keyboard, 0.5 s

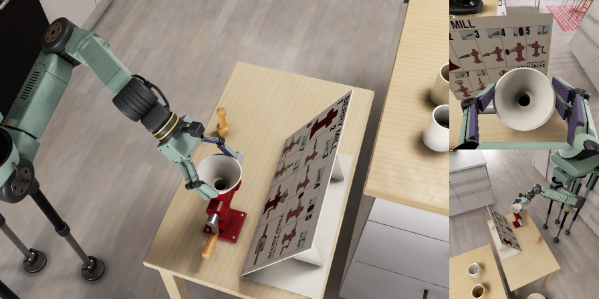R -59 938 590, 67 67 -33, -45 0 -89, 97. Base. Camera 1178, -4 82 57, 100 5 0

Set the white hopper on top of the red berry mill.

> d1 f1 s1 z20
